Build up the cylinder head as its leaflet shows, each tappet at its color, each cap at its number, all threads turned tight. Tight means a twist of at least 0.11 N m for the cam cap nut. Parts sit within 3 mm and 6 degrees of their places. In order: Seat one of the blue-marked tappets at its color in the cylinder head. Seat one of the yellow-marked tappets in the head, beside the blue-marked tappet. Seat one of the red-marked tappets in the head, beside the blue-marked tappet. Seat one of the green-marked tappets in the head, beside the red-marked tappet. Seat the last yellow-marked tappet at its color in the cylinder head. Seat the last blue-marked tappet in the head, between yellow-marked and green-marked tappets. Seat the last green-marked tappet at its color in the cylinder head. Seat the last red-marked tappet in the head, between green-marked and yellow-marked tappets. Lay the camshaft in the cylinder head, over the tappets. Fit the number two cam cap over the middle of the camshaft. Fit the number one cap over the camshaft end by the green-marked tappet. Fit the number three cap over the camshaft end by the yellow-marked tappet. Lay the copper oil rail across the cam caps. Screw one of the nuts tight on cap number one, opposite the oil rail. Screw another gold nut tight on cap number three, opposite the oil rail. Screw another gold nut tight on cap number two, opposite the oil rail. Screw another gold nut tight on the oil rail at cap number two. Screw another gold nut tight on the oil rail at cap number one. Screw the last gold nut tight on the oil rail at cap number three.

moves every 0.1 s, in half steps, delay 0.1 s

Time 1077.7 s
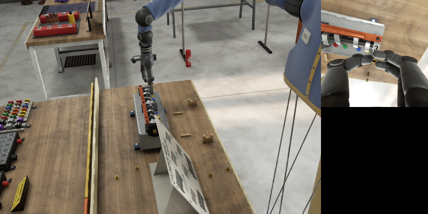C532 R468719677500600500473500596002t500485659i515505657m485513661e557587722

hold
R505500497500482500500
R505504497500466500500
R505506497500474500500
R503508498500494500500
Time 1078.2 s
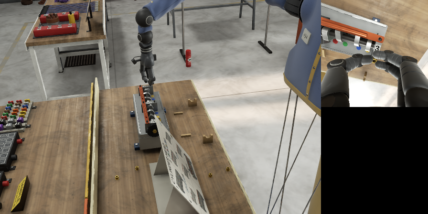C532 R469720676500600500461500592002t500485659i515505657m485513661e556587722

R502506499500522500500
R501504502500548500500
R502500503501572502500
R502496503499590503500e500510500
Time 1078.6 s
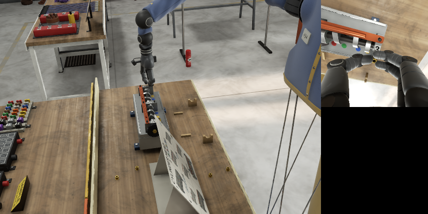C532 R469722677500600500474500597001t500485659i515505657m485513661e556589722

R504496502498596501500
R505496504500598500500
R507496503500600500500
R507496503501600502500
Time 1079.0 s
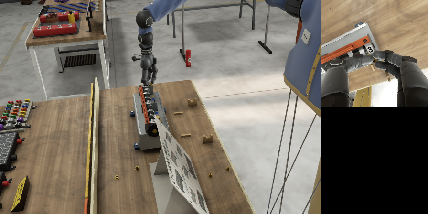C532 R469722678500600500542500591001t500485659i515505657m485513661e558591724

R507496500501598502500e500512500
R507496500500598500500
R509496499500598500500
R509496499500596500500e501508502
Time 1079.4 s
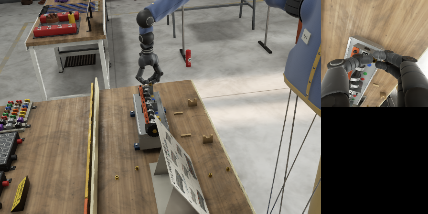C532 R470722679500600500593500538001t500485659i515505657m485513661e559594725

R508498497498594501500
R509498496500594500500
R508498495500594500500
R506498494500592500500
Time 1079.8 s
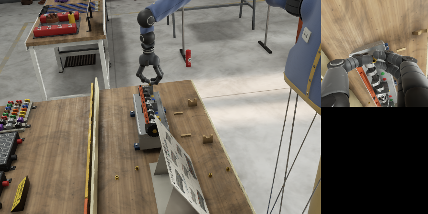C532 R471722679500600500595500468001t500484659i515505657m485512661e561596726

R507496493500594500500e500506500
R507496493500594500500e498504501
R505498492500594500500e497508499
R505498492500594500500e496510498
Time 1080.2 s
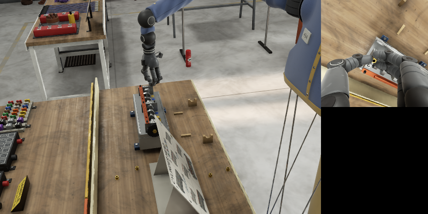C532 R472722678500600500551500414002t500484659i515505657m485512661e562598726

R505496492500594500500e497514499
R502498492500594500500e495512496
R502498492500592500500
R502496492501594502500
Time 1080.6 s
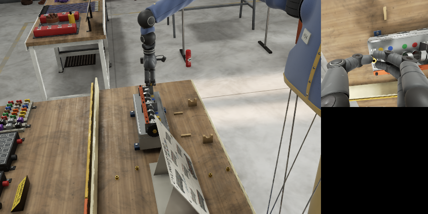C532 R472722677500600500483500401002t500484659i515505657m485512660e561599726

R500496493501594502500e493508497
R500498493498594501500
R498496494498594501500
R499496496500596500500e490508495
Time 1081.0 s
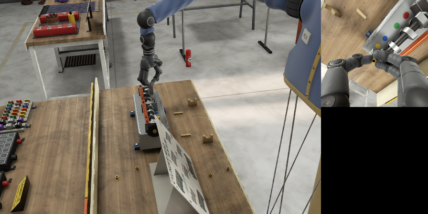C532 R472722676500600500424500436002t500484659i515505657m485512661e561601726

R498496497500596500500
R498496497500598500500
R498496497501598502500e495506496
R497496499501598502500
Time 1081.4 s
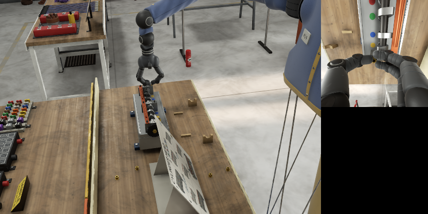C532 R470722675500600500400500503001t500485659i515505657m485513661e560603726

R497496499498598501500
R500496500498578501500
R502498499500538500500
hold
